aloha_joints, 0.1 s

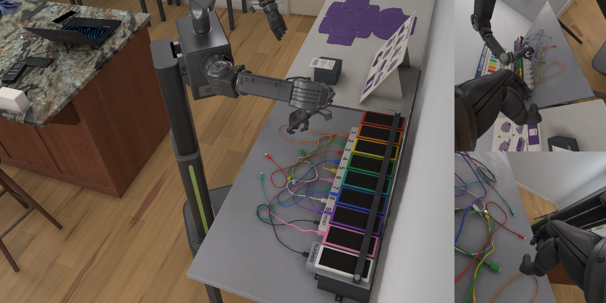R joints 100 47 -134 108 122 -73 -142, 341 -225 127, -1 14 -99, -100 -3 1, 12, tips 14 22 91, 14 57 92, 6 37 62, -8 34 55, -18 33 50. L joints 99 76 -94 130 112 -54 -59, 401 180 316, 34 -6 -94, 18 98 0, 15, tips 14 -20 91, 14 -59 92, 6 -37 62, -8 -34 56, -17 -33 50. Torso joints 860. Base. Camera -87 -1458 1370, 8 70 -71, 97 -22 -11
[1.732, 1.329, -1.648, 2.267, 1.955, -0.940, -1.026, 0.19, 0.014, -0.020, 0.091, 0.014, -0.059, 0.092, 0.006, -0.037, 0.062, -0.008, -0.034, 0.056, -0.017, -0.033, 0.050, 1.749, 0.816, -2.339, 1.881, 2.132, -1.277, -2.475, 0.15, 0.014, 0.022, 0.091, 0.014, 0.057, 0.092, 0.006, 0.037, 0.062, -0.008, 0.034, 0.055, -0.018, 0.033, 0.050, 0.860, 0.000, 0.000, 0.000]

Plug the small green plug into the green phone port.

[1.725, 1.330, -1.639, 2.267, 1.956, -0.943, -1.025, 0.19, 0.014, -0.020, 0.091, 0.014, -0.059, 0.091, 0.006, -0.037, 0.062, -0.008, -0.034, 0.055, -0.018, -0.033, 0.050, 1.561, 0.743, -2.314, 1.696, 2.091, -1.205, -2.560, 0.15, 0.014, 0.021, 0.091, 0.014, 0.057, 0.092, 0.006, 0.037, 0.062, -0.008, 0.034, 0.055, -0.017, 0.033, 0.050, 0.859, 0.000, 0.000, 0.000]
